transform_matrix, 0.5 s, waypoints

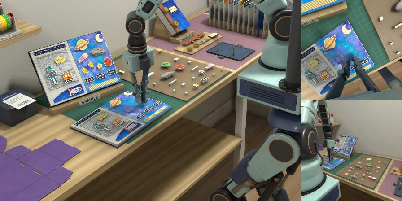R 419 279 52, -1 -1 -100, -27 -96 1, 14. Base. Camera -633 1444 917, 57 -66 -49, -77 -63 -4
matrix: 0.963 -0.268 -0.008 0.419 -0.268 -0.963 -0.010 0.279 -0.006 0.012 -1.000 0.052; gripper: 0.014
base: 0.000 0.000 0.000

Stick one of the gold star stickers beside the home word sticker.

matrix: 0.963 -0.265 -0.046 0.416 -0.269 -0.956 -0.121 0.283 -0.012 0.129 -0.992 0.042
